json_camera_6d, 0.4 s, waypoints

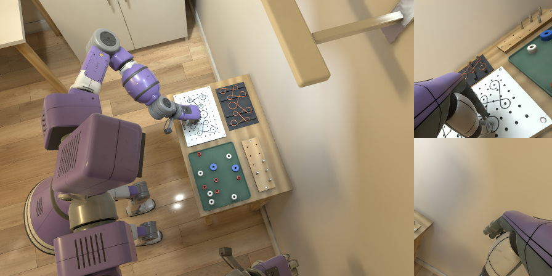R 156 332 833, 0 33 94, 96 -26 9, 96, tips 15 -12 123, 21 106 124, 4 106 125, -13 107 122. L -60 -62 1355, 2 32 95, -96 27 -7, 1, tips 16 -35 124, 16 -56 126, 7 -45 63, -10 -43 56. Base. Camera 1298, 0 -33 -94
{"right": {"position": [0.156, 0.332, 0.833], "rotation": [-0.273, -0.909, 0.316, 0.962, -0.257, 0.091], "gripper": 0.096, "thumb": [0.015, -0.012, 0.123], "index": [0.021, 0.106, 0.124], "middle": [0.004, 0.106, 0.125], "ring": [-0.013, 0.107, 0.122]}, "left": {"position": [-0.060, -0.062, 1.355], "rotation": [0.281, 0.908, -0.311, -0.959, 0.274, -0.067], "gripper": 0.001, "thumb": [0.016, -0.035, 0.124], "index": [0.016, -0.056, 0.126], "middle": [0.007, -0.045, 0.063], "ring": [-0.010, -0.043, 0.056]}, "base": [0.000, 0.000, 0.000]}

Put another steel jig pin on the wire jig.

{"right": {"position": [0.156, 0.332, 0.833], "rotation": [-0.272, -0.909, 0.316, 0.962, -0.256, 0.090], "gripper": 0.096, "thumb": [0.015, -0.012, 0.123], "index": [0.021, 0.106, 0.124], "middle": [0.004, 0.106, 0.125], "ring": [-0.013, 0.107, 0.122]}, "left": {"position": [-0.060, -0.065, 1.347], "rotation": [0.280, 0.906, -0.317, -0.960, 0.272, -0.072], "gripper": 0.012, "thumb": [0.016, -0.028, 0.125], "index": [0.015, -0.065, 0.126], "middle": [0.007, -0.046, 0.067], "ring": [-0.010, -0.042, 0.061]}, "base": [0.000, 0.000, 0.000]}
